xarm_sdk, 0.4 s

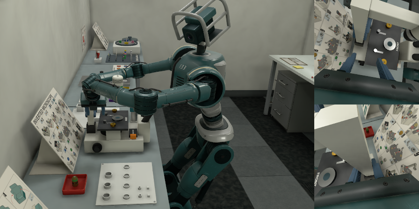R 569 -2 173, 0 79 -62, 100 0 1, 30. L 532 87 225, -1 -51 -86, -100 0 1, 60. Base. Camera 367 1456 847, -8 -92 -39, -100 8 3
right.set_servo_cartesian([569.0, -1.6, 173.1, 179.2, -51.7, 90.8])
right.set_gripper_position(230)
left.set_servo_cartesian([531.8, 86.6, 225.2, 179.3, -30.5, -89.5])
left.set_gripper_position(466)
base.move(0.0, 0.0, 0.0)

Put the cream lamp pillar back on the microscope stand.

right.set_servo_cartesian([567.0, -1.9, 156.0, 181.0, -51.6, 89.3])
right.set_gripper_position(141)
left.set_servo_cartesian([531.1, 86.6, 225.9, 179.4, -30.5, -89.5])
base.move(0.1, 0.0, 0.0)
